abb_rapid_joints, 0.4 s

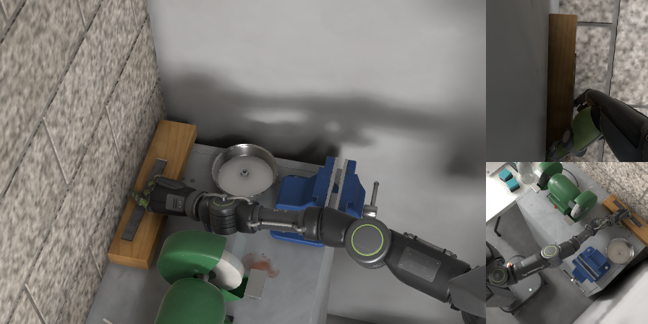R joints 93 26 64 28 -132 -20 19, 786 -341 932, 46 -66 -60, 89 35 30, 62, tips 16 -2 113, 16 101 108, 6 50 70, -12 46 64, -26 43 58. Torso joints 693. Camera 305 592 2421, 17 -57 -80, -97 -24 -3
MoveAbsJ [92.6,25.8,63.6,28.0,-131.7,-19.9,18.7], vmax, fine, tool0;
g_MoveTo 61.6;
Set_thumb [16.0,-2.4,113.0];
Set_index [16.2,100.9,108.2];
Set_middle [6.3,49.9,70.5];
Set_ring [-11.8,46.0,63.5];
Set_little [-25.8,43.5,57.9];
Set_torso [692.5];

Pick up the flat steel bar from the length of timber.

MoveAbsJ [93.7,27.2,63.6,30.7,-130.2,-21.6,17.1], vmax, fine, tool0;
g_MoveTo 61.1;
Set_thumb [16.0,-2.1,112.8];
Set_index [17.2,99.9,109.2];
Set_middle [6.3,49.9,70.3];
Set_ring [-11.8,46.0,63.6];
Set_little [-25.7,43.5,58.0];
